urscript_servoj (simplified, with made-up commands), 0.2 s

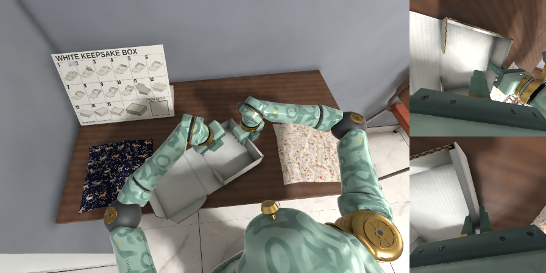R joints 106 46 -87 102 -128 112 16, 560 -222 23, 0 0 -100, 7 -100 0, 9. L joints 101 7 -69 83 -123 95 49, 564 -105 104, 3 -49 -87, 6 -87 50, 0. Torso joints 140. Base. Camera 270 90 764, 45 -21 -87, -46 -89 -2
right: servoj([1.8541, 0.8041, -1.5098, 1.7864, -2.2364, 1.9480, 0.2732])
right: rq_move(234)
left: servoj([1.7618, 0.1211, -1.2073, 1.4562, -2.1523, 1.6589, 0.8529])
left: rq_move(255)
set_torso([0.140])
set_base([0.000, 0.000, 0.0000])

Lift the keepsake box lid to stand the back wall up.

right: servoj([1.8489, 0.8043, -1.5101, 1.7876, -2.2381, 1.9441, 0.2788])
right: rq_move(240)
left: servoj([1.7564, 0.1615, -1.1988, 1.5128, -2.1484, 1.6665, 0.8662])
set_base([0.000, 0.000, -0.0002])
